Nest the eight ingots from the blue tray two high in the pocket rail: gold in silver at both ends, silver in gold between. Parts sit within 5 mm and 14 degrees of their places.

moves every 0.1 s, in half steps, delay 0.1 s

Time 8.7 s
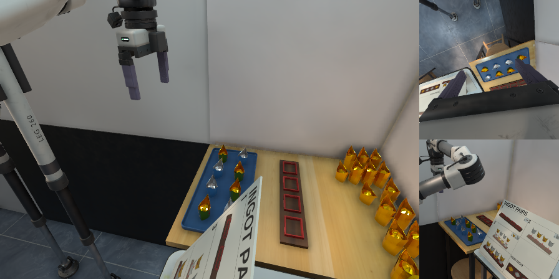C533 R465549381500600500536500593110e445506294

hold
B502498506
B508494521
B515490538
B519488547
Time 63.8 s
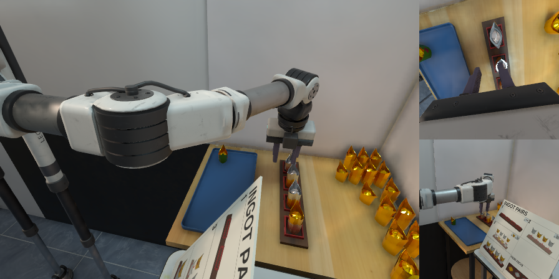C533 R550603383504599517598500478037e476539318

R415510559507492500500
R415512559507492500500
R413512558508492499500e491516479
R413512558508492499500
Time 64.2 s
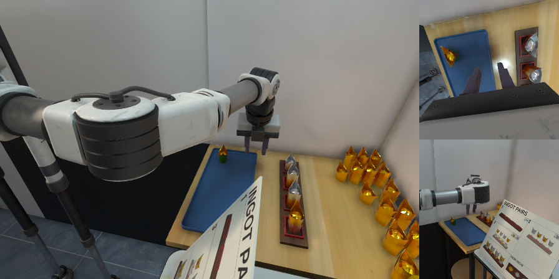C533 R529604397504597522599500483037e473539312

R418512554509492501500
R426510550507492500500
R440508541507492500500
R458506531507494500500
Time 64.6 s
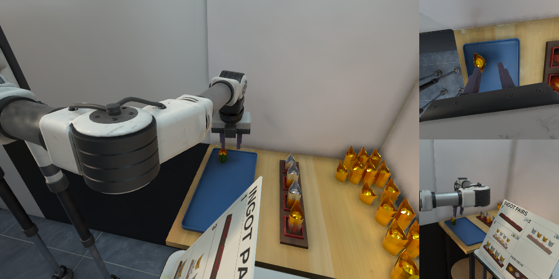C533 R514606407503596528599500488037e472542310

R478504516504496501500
hold
hold
hold
R499520502
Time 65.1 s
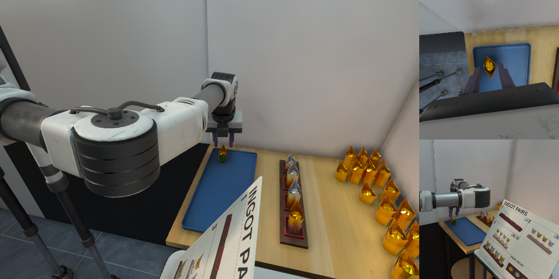C533 R508607411502595531600500492037e472543310

R496540505
R498546503
R500540503
R500530500
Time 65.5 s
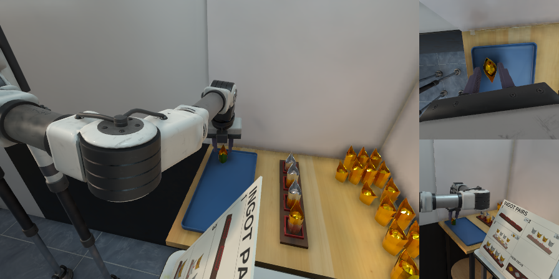C533 R508612412502595531600500492037e472546310

R500522500
R501512498
hold
hold
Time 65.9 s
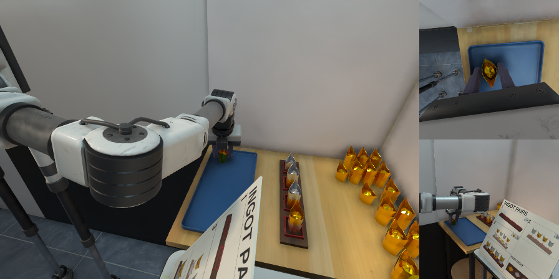C533 R508619412502595531600500492037e472549311

hold
R500500500500500500494
hold
hold
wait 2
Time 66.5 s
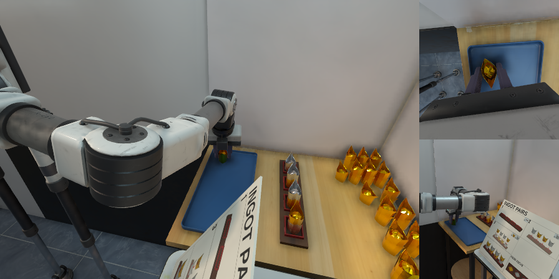C533 R508619412502595531600500492032e472549311

hold
R500486500
R500462500
R506436499
R515414496500502500500
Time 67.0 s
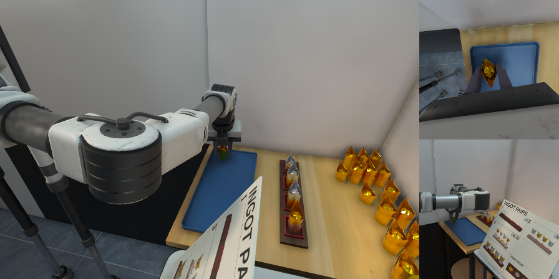C533 R508615412502595531600500492032e472547310

R540420490500504500500
R574446480500506500500
R596476474500506500500
R606492471500508500500
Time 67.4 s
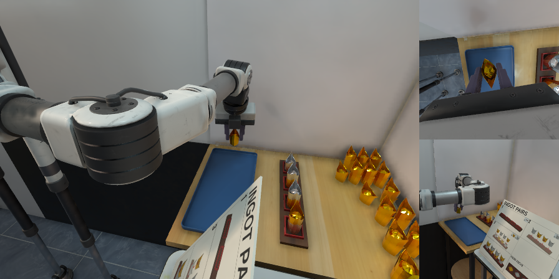C533 R520599409504595531599500488032e473539311

R608498470500508500500
R608500470500508500500
R607500472501508498500
R602500473500510497500
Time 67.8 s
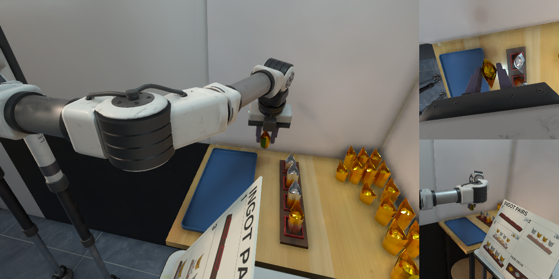C533 R543598403504595531598501483032e476540318

R588500475500510497500
R567502482498508499500
R543502489498506499500
hold
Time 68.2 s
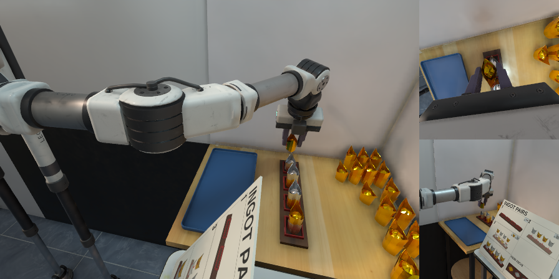C533 R560599398506595530597501477032e479541330

hold
hold
hold
R502526501500502500500
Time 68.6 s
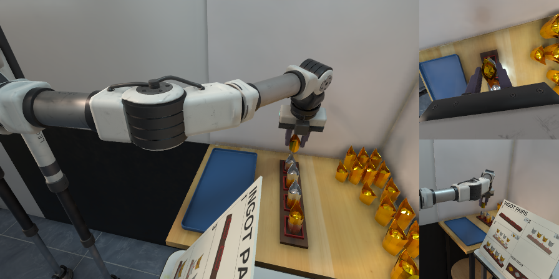C533 R561599398507595530597500476032e480541332

R502550501500506500500
R500560500
R500552500
R500540500
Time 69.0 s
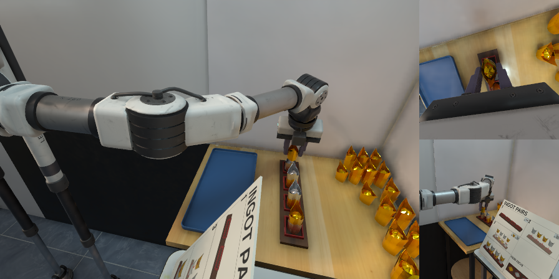C533 R561608398508595529596500473032e480545332

R499528502
R500514500
hold
hold
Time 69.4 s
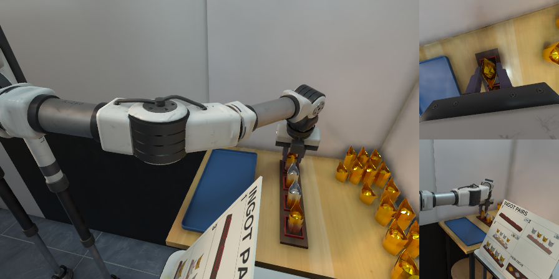C533 R561613398508595529596500473032e480549332

R500500500500500500540
hold
hold
hold
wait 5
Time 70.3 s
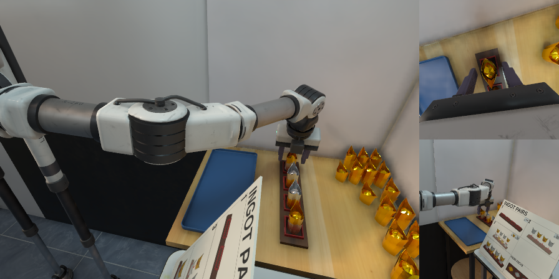C533 R561613398508595529596500473063e480549332

hold
R500496500
R500472500
R500442500
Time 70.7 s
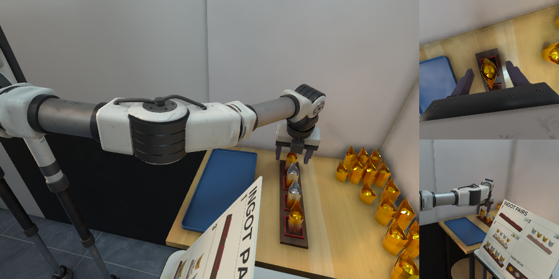C533 R561613398508595529596500473072e480549332

R498416493496500502500
R495402484490500503500
R488400469482500504500
R483404455478500506500
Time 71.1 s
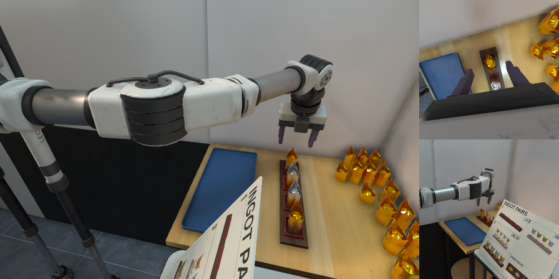C533 R560594395507597525596500473072e480539332

R480414446477500508500
R480424443477500508500
R481442451477500508500
R487458463478500506500
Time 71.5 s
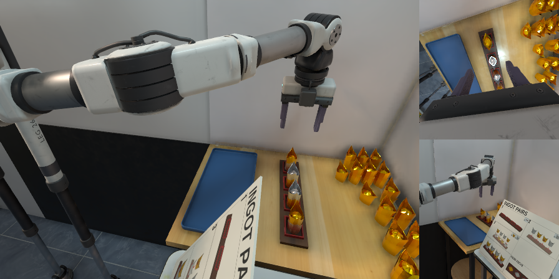C533 R556576384503600508596500473072e478526331

R494478481
R498494493
R498502499499500502500
R500502500
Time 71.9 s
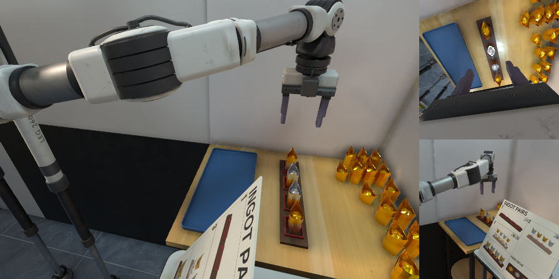C533 R555572380500600500596500473072e478522332

hold
hold
hold
hold
